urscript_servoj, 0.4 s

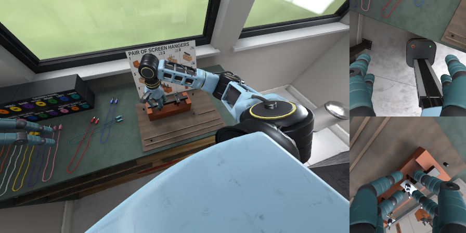R joints 50 41 -53 105 63 -104 24, 465 -186 144, 1 0 -100, 89 45 1, 14, tips 18 -15 131, 19 15 131, -19 15 131, -19 -14 131. L joints 134 58 -105 121 -59 98 -28, 360 199 379, 0 0 -100, 0 -100 0, 112, tips 19 66 131, 19 -66 131, -19 -66 131, -19 66 131. Torso joints 745. Base. Head -36 58. Camera 109 -40 630, 42 -31 -85, -59 -81 0
servoj([0.8751, 0.7193, -0.9247, 1.8250, 1.0970, -1.8091, 0.4122]) # right
rq_move(222) # right
set_thumb([0.018, -0.015, 0.131]) # right
set_index([0.019, 0.015, 0.131]) # right
set_middle([-0.019, 0.015, 0.131]) # right
set_ring([-0.019, -0.014, 0.131]) # right
servoj([2.3377, 1.0076, -1.8333, 2.1122, -1.0259, 1.7047, -0.4819]) # left
rq_move(0) # left
set_thumb([0.019, 0.066, 0.131]) # left
set_index([0.019, -0.066, 0.131]) # left
set_middle([-0.019, -0.066, 0.131]) # left
set_ring([-0.019, 0.066, 0.131]) # left
set_torso([0.745])
set_base([0.000, 0.000, 0.0000])
set_head([-0.6324, 1.0194])

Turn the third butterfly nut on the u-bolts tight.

servoj([0.9460, 0.8336, -1.0176, 1.8806, 1.1940, -1.7446, -0.7443]) # right
rq_move(223) # right
set_middle([-0.019, 0.016, 0.131]) # right
set_ring([-0.019, -0.016, 0.131]) # right
set_base([0.000, 0.000, -0.0001])
